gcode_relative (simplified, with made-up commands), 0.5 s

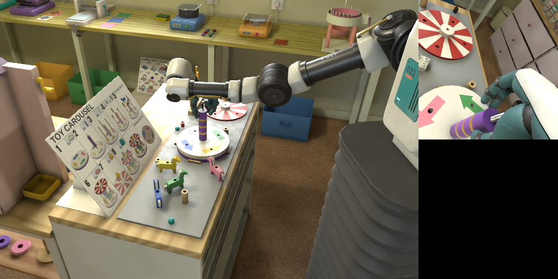R 455 -520 953, 0 0 -100, -87 -50 0, 38, tips 17 19 124, 24 72 125, 6 71 125, -10 41 63, -22 40 57. Base. Camera 559 622 1652, -9 -81 -58, -99 11 0

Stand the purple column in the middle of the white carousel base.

G91 G1 X1.7 Y2.1 Z0.7 A0.2 B0.1 C28.9 S37.1
M100 (thumb) -2.8 0.4 0.0
M100 (ring) 0.1 -0.6 2.3
M100 (little) 0.4 -0.2 1.3
